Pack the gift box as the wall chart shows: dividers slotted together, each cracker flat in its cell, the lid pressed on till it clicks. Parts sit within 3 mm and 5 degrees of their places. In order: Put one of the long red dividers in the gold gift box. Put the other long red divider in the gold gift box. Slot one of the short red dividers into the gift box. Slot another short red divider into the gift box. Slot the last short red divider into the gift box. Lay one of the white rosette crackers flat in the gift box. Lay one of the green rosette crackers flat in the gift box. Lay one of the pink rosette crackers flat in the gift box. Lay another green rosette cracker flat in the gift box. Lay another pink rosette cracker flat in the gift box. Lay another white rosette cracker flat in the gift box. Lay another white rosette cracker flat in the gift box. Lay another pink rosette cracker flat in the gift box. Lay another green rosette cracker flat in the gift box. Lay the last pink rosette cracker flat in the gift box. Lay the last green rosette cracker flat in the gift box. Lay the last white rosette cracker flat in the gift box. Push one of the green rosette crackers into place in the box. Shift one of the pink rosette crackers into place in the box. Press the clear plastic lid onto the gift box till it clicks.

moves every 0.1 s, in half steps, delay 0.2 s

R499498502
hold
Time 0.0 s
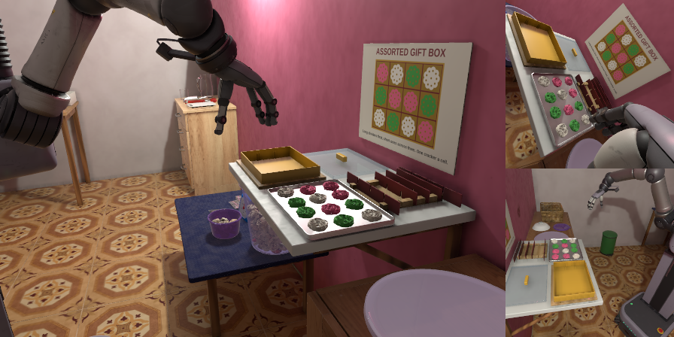C518 R497531409500600500576500565080t513490603i518589604m503590605r489590602e428472441

Ri501500500r500491501
Rm501500500r500464495
Ri502500500m502500500r502446473
Rr502456456
Rr502479460
hold
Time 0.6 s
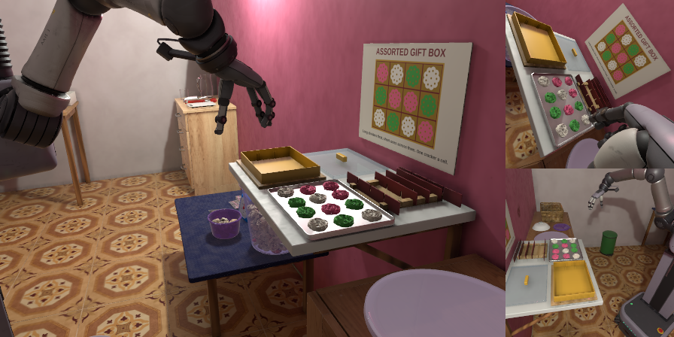C518 R497531409500600500576500565080t513490603i519589604m505590605r490543588e429472441

hold
Rr500501497
R496500503
R494506508502500505500
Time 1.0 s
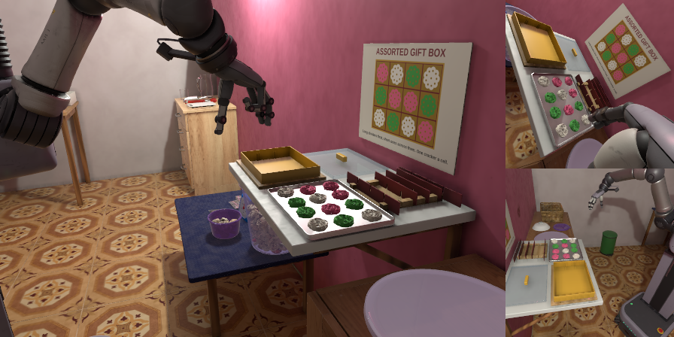C518 R497531409500600500576500565080t513489603i520589604m505590605r491534556e429472441

R488516519505500513500e503502499
R484530532507502521500e505504498
R475542546511502532500e505504498
R466554559510504543500e509506500
R454562571511504555500e511506501
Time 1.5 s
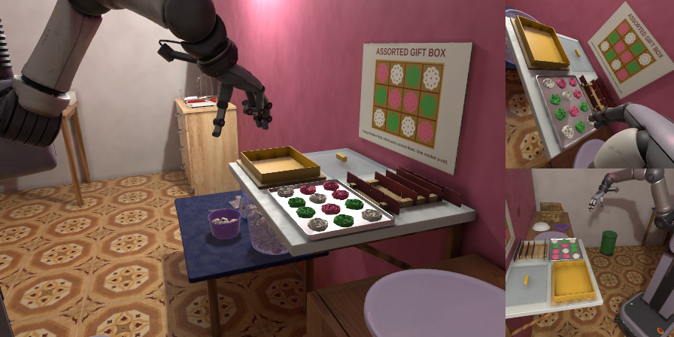C518 R495534412492600503576504564080t513489603i520589604m505590605r491534555e429472441

R445568580507506563500e513508502
R432570587503506571500e513510500
R422570591498504577500e513510500
R411566594489502581500e515512501
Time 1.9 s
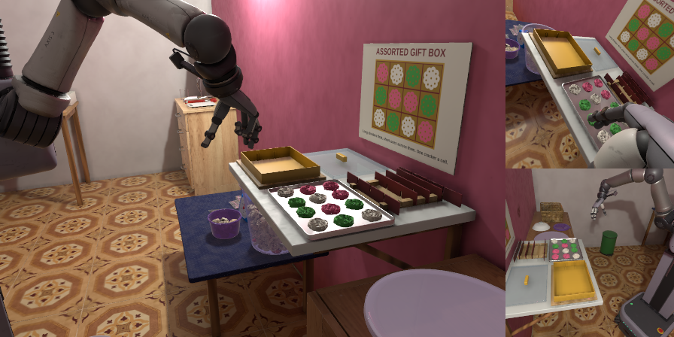C518 R488543422466594508574521563080t513489603i520589604m505590605r491534555e430473442

R401558592477500582500e515512501
R398550586465498581500e514512503
R395542577451494576500e514512503
R395534569440490567500e516512503
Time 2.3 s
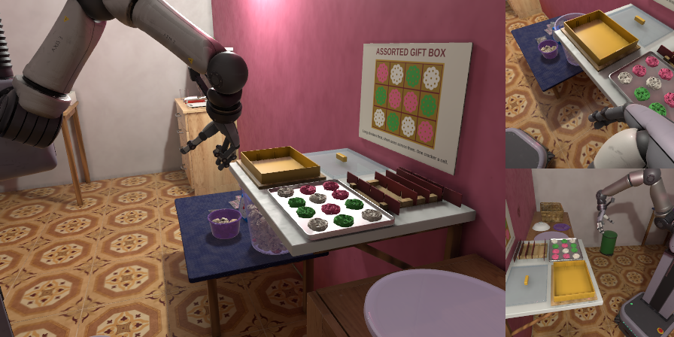C518 R470555440424565504554560559080t513489603i520589604m505590605r491534555e433475442

R399528560429484554500e513512504
R411522550422478535500e513510506
R423516542419472516500e511512505
R439512537419468496500e509510504
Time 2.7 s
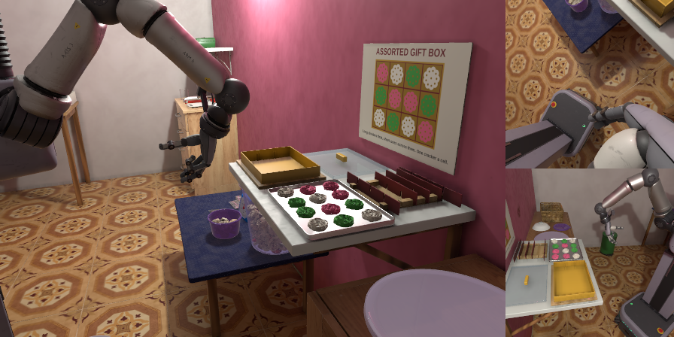C518 R455560449407532485525589538080t513489603i520589604m505590605r491534555e435476443

R455510536423466475500e508508502
R472508540433464456500e508506502
R489506546447464436500e506506501
R501502556463466421500e504504500
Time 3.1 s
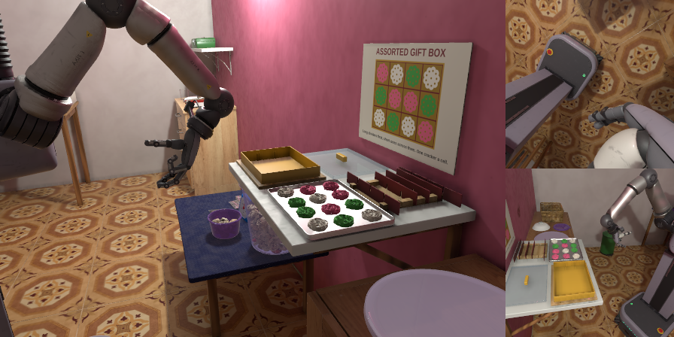C518 R443562456412515454521597492080t513489603i520589604m505590605r491534555e437478444

R513500569482470411500e505504498
R523502585505470409500e508506493
R527510603536464418500e518514482
R527514621560458436500e526522470
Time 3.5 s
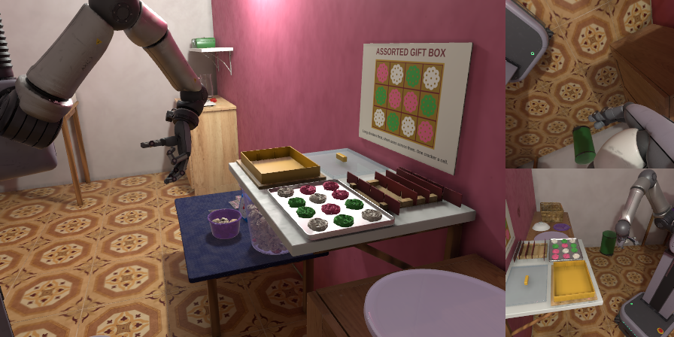C518 R444563463432534435558579480080t513489603i520589604m505590605r491534555e437479444

R521510633575454452500e529526463
R511496637580454464500e528528460
R499480633579458472500e527528460
R491464623575462479500e522526460
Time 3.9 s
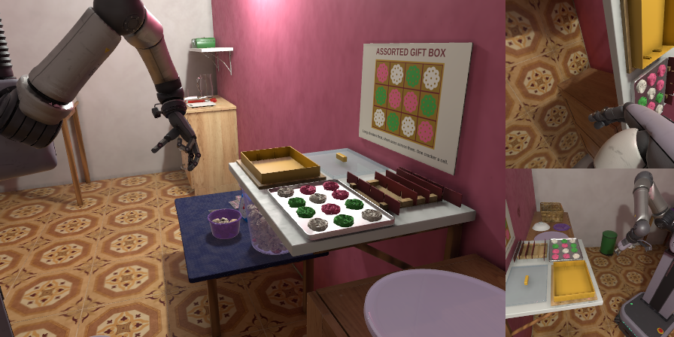C518 R450567485473577442587546520080t513489603i520589604m505590605r491534555e442483439

R486456609568466484500e519524465
R483452592560470487500e516522468
R483452574550476489500e513520473
R483458556539482493500e511516478
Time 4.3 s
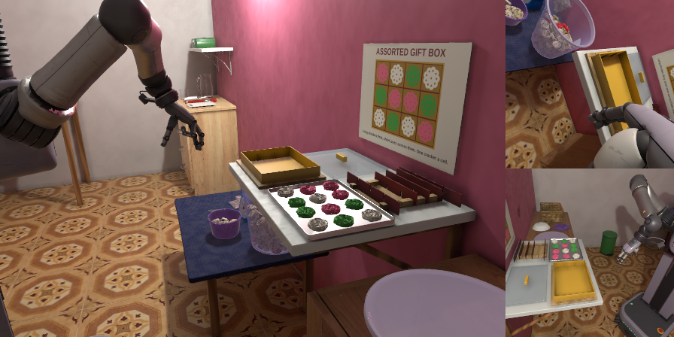C518 R450563504492596472584522550080t513489603i520589604m505590605r491534555e445486435

R485468539529486494500e508512484
R490480524
hold
R497496505503498499500
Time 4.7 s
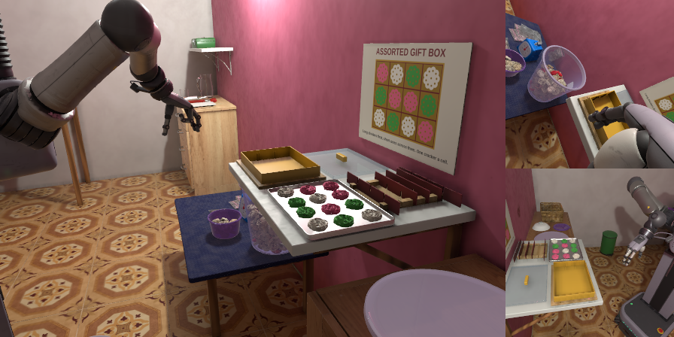C518 R447555516499600498577502564080t513489603i520589604m505590605r491534555e447489431

R497498501
hold
hold
hold
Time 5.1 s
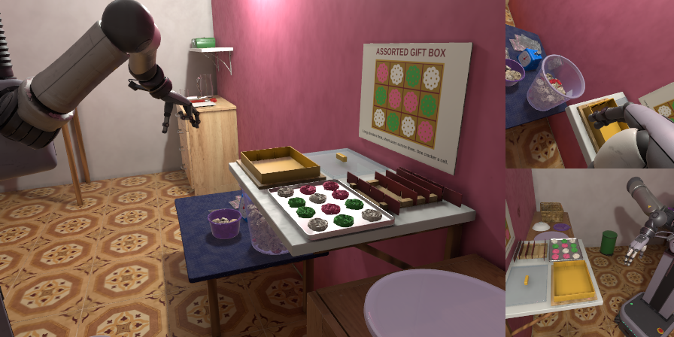C518 R447554517500600500576500565080t513489603i520589604m505590605r491534555e447489431

hold
hold
R496498503
hold
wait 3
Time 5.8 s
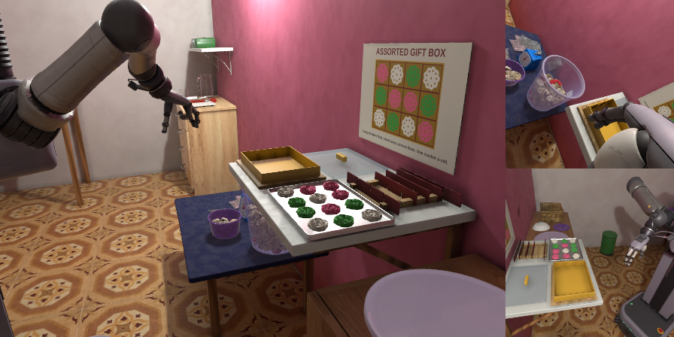C518 R447554517500600500576500565080t513489603i520589604m505590605r491534555e447489431

B503499497
B511495490
B521490480
B532485470
B542481461
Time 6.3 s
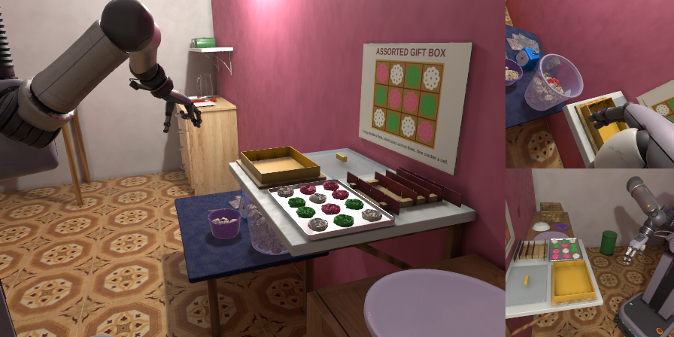C518 R452554516501600500578500563080t513489603i520589604m505590605r491534555e450489430

B551476453
B556473446
B560470442
B562469440
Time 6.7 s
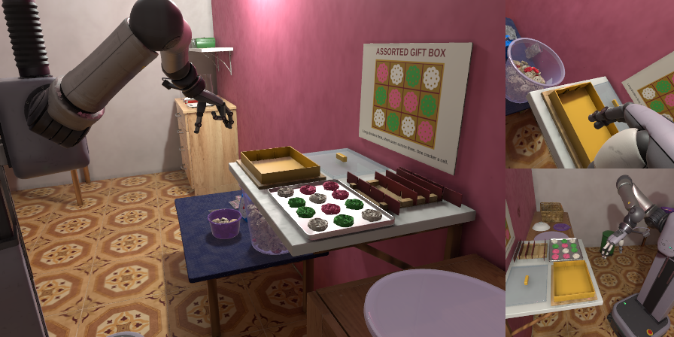C518 R480554508500600500585500552080t513489603i520589604m505590605r491534555e467489422

B563469440
B562470441
B558472445
B552475451
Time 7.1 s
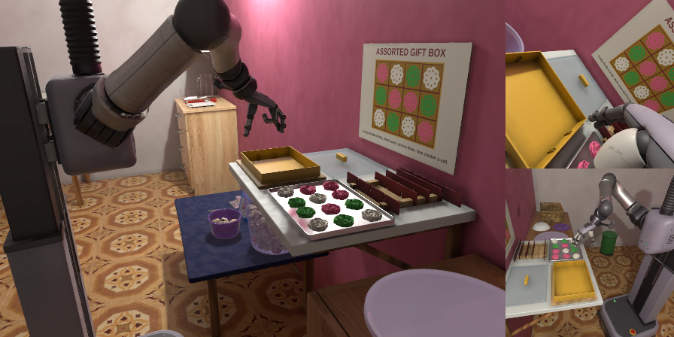C518 R515554491500600500593500537080t513489603i520589604m505590605r491534555e487489409

B544479458
B536483466
B526488475
B515493486
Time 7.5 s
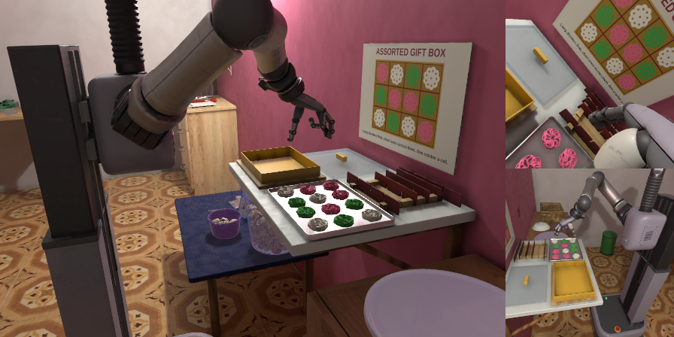C518 R539554475500600500597500525080t513489603i520589604m505590605r491534555e501489397

hold
hold
hold
hold
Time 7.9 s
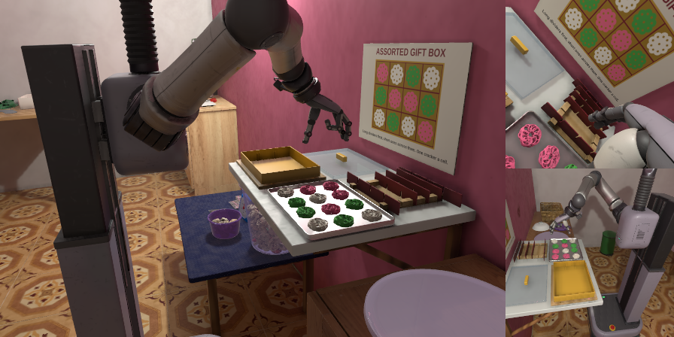C518 R543554471500600500597500523080t513489603i520589604m505590605r491534555e503489395

hold
R513510495t500507501i500490501m500493500
R524522492500498500500t500512501i500485501m500488500
R542540483t500512501i500487500m500488500
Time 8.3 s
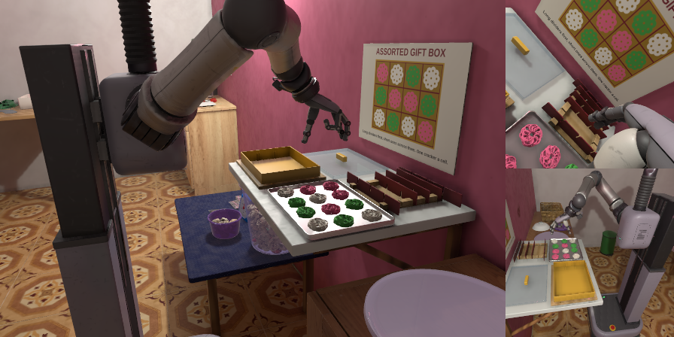C518 R543554471500600500597500523080t513490603i520589604m505589605r491534555e503489395

R554552477500496500500t500512500i500489500m500488500
R565562472500496500500t500512500i500488500m500488500
R574568467500496500500t500513500i500488500m500488500
R579570466500496500500t500512500i500488500m500488500
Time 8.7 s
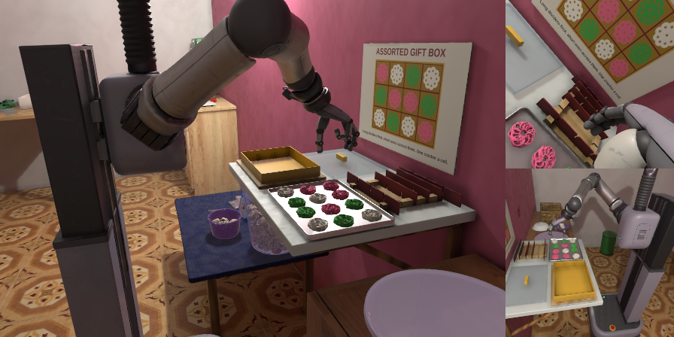C518 R552562467500600500597500525052t513506605i520569605m505572605r491534555e506494393

R579568466501496498500t500511500i500488500m500488500
R574556467501496498500t500510500i500495500m500488500e521542497
R565542472501496498500t500509500i500495500m500495500
R554528477t500504500i500497500m500495500
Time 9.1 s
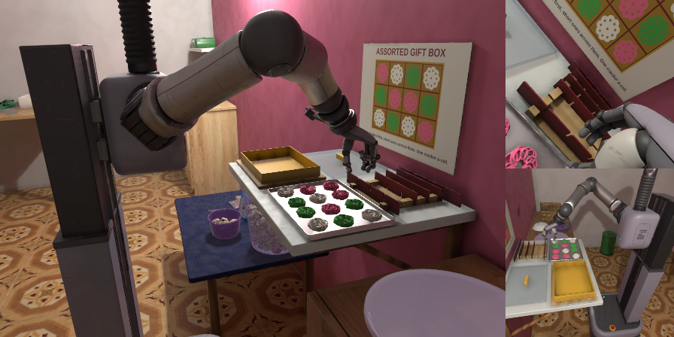C518 R564573462499600500596501527027t513518605i520556606m505559606r491534555e509499393

R541520485t500500499i500499500m500499500
R525510490498498499500t501510497i499494498m500493498r500500499
R511504496t500502500i500499500m500499500r500499500
Rt501510498i499495499m500495498r500500499
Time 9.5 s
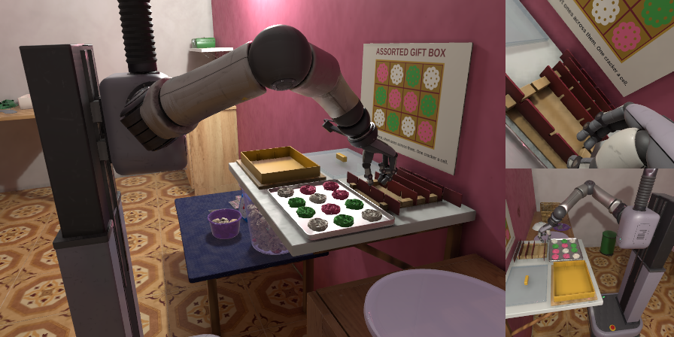C518 R573578458500600501596500528017t513524604i520553605m505554606r491534555e512504393

Rt502517493i499491497m499491496r500500498
Rt499497501i500502501m500502501r500500501
Ri501505501
R497502501
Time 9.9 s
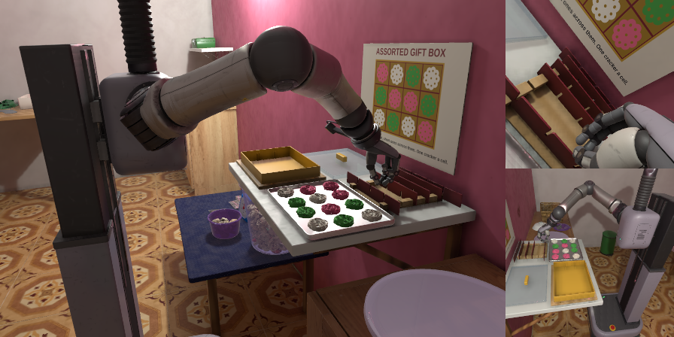C518 R574578458500600500596500529000t514538601i519546603m505546602r491534554e512504394

R495510502
R493520501501502498500
R493528501
R495530502
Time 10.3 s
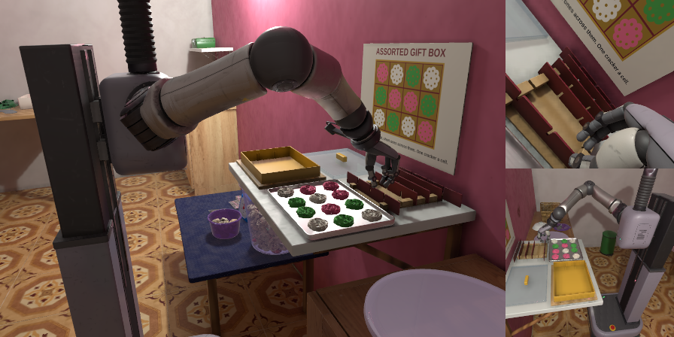C518 R573579458500600500596500529013t512526604i520552605m505553606r491534556e512504394

R497526501
R499518502
hold
hold
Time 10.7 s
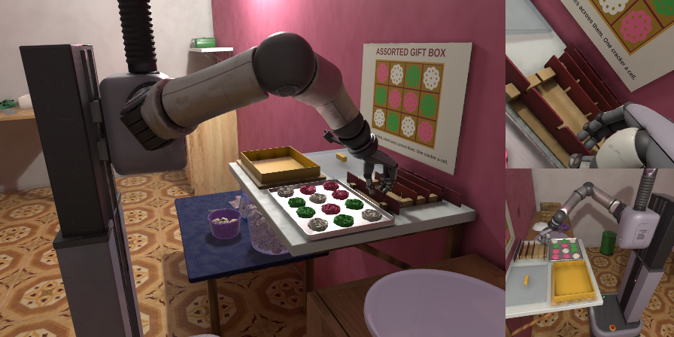C518 R573585458500600500596499528014t512526605i520553605m505553606r491534556e514506394

hold
Rt500506500i500496500m500494500
hold
Ri500496500m500494499
Rt500505500i500495500m500494499
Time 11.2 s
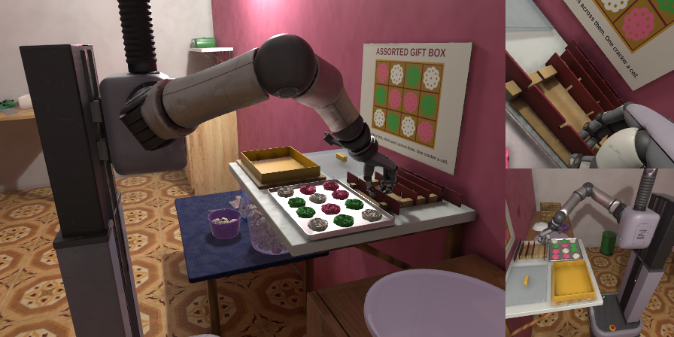C518 R573585458501600500596499528012t512527605i520552605m505552606r491534556e514507394

Rt500505500m500494500
Rt500505500i500495500m500499500
Rt500502499m500498499
Rt501506497i499498499m500496497r500500499
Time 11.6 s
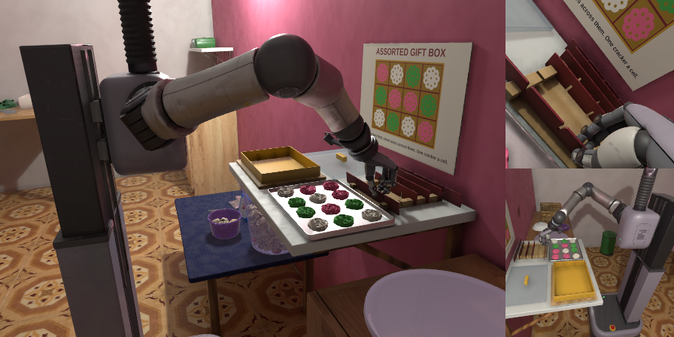C518 R573585458501600500596499528001t512533605i520547605m505546606r491534556e514507394

Rt501507497m500495497r500500497
hold
Rt501506498i499498499m499496498
Rr500500498
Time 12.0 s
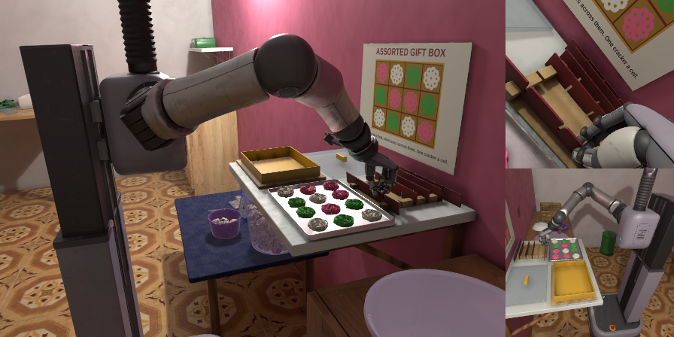C518 R573585458501600500596499528000t512534604i520546605m506546606r491534555e514507394

Rr500500498
hold
Rr500501498
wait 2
R497492501
R497486501
